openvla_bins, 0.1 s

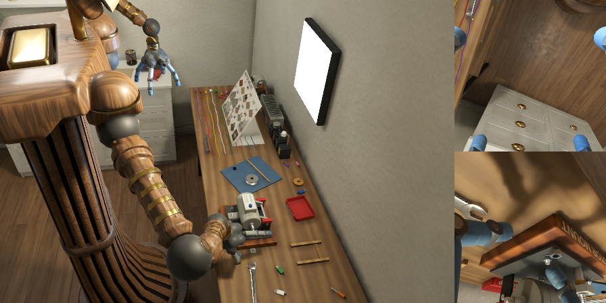R 37 388 1528, 26 46 85, -21 -83 52, 66, tips 0 -42 174, 146 0 157, 0 44 175, -146 0 158. L -361 -361 1896, -2 77 64, -16 63 -76, 195, tips 0 110 179, 110 0 179, 0 -110 179, -110 0 179. Base. Camera 2166, 2 -77 -64

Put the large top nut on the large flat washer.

128 127 129 127 130 127 65 128 132 126 128 128 128 128 124 125 128 128 128 128 128 128 128 128 128 255 128 128 128 128 128 128 128 128 128 128 128 128 128 128 128
